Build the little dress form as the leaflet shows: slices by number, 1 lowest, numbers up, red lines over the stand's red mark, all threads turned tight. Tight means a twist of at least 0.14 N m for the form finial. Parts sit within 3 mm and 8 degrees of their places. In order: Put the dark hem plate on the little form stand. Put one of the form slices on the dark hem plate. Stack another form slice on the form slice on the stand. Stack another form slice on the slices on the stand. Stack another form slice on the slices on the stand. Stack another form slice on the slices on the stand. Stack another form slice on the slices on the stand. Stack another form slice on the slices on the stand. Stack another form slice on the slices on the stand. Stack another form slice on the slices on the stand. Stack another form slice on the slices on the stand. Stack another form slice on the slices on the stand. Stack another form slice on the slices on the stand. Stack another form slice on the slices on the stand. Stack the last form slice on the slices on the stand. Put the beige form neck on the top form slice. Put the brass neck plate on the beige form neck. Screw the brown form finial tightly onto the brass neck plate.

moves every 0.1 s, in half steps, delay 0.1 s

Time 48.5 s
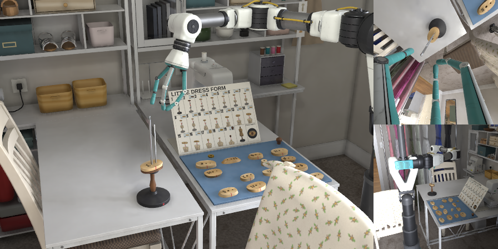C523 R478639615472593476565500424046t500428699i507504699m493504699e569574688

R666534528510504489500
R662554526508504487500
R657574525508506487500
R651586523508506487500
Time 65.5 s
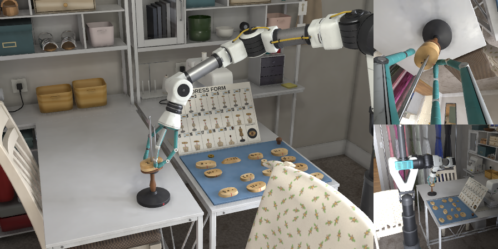C523 R467695613469591473566500425045t500429699i506504700m493504700e561596675

R504496499t500499501
hold
Rt500501500
Rt500501500
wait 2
R505478497
R506452494
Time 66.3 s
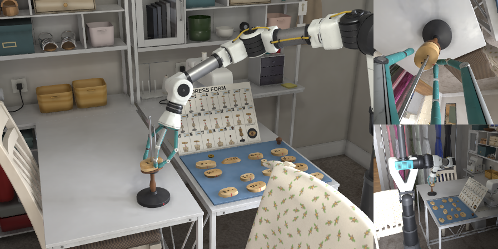C523 R467695613469591473566500425046t500428699i507504700m493504700e561596675

R504412495
R505376497
R503346498e506438524
R503328498e504432521
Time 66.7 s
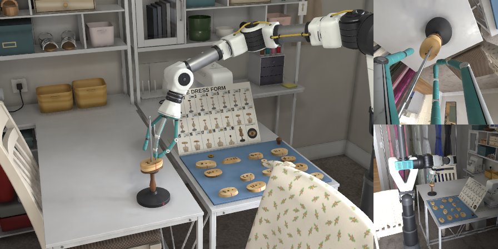C523 R467685613469591473566500425047t500428699i507505700m493504700e562591678

R503328498
R504340499502500499500
R504362499502502496500
R508384505504504495500
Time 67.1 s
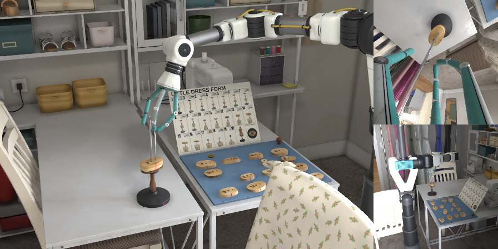C523 R467659613469591473566500425047t500428699i507505700m493504700e564581681

R522406519506510494500
R542424542506514491500
R569446577508516490500
R590470606508518487500
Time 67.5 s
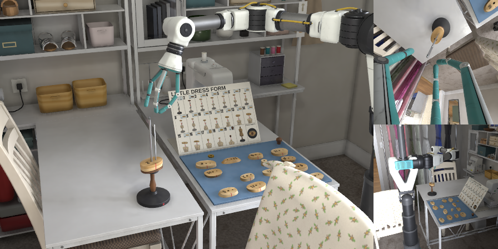C523 R469642616471593476563500422047t500428699i507505700m493504700e565575683

R604506623510520486500
R605534625509522485500
R599572615509522485500
R588600603509524485500
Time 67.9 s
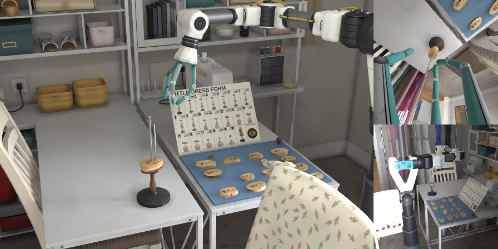C523 R484641634474595484554500416047t500428699i507505700m493504700e577574695

R576628587509522485500
R565642575508522483500
R560652566508522483500
R556656564506522484500
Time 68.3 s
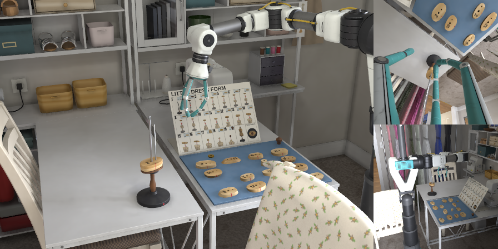C523 R498663651482598492542500409047t500428699i507505700m493504700e587577702

R555658562507520486500
R554658561506520487500e491524494
R554658561506520487500e482524488
R551658560505522485500e479532483
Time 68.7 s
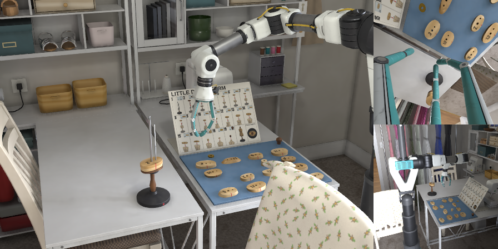C523 R507689662490599497531500405047t500428699i507505700m493504700e588581702

R545652554504520488500e469542475
R538642544504518488500
R527614530503514491500
R517582515503510493500
